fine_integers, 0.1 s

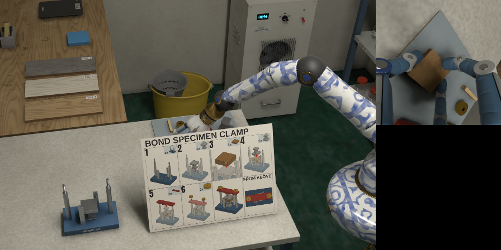R 700 -258 35, 58 -1 -81, 40 -86 31, 38, tips 0 -33 146, 13 7 141, -26 21 146. Base. Camera 774 1212 1362, -5 -77 -64, -100 5 2
70044,-25840,3532,27366,7366,8772,3833,0,-3314,14629,1286,742,14087,-2594,2121,14591,0,0,0

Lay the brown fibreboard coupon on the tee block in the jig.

70054,-25844,3705,27366,7366,8772,2333,0,-1916,14220,1209,712,14058,-1436,385,13994,2,0,0
